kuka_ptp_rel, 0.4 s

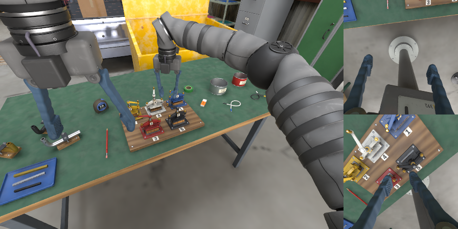R joints 101 6 -98 52 -114 113 -156, 651 -29 1050, -2 -1 -100, -26 -97 1, 40. L joints 115 38 -70 124 -103 135 -132, 314 130 1214, 0 0 -100, 7 -100 0, 124. Camera 103 -6 1432, 73 -5 -68, -7 -100 0

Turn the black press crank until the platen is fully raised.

R: PTP_REL {A1 -0.40, A2 -0.96, A3 -0.42, A4 -1.91, A5 0.14, A6 -0.21, A7 -0.91}
L: PTP_REL {A1 -0.01, A2 0.07, A3 -0.04, A4 -0.02, A5 -0.03, A6 0.00, A7 -0.10}
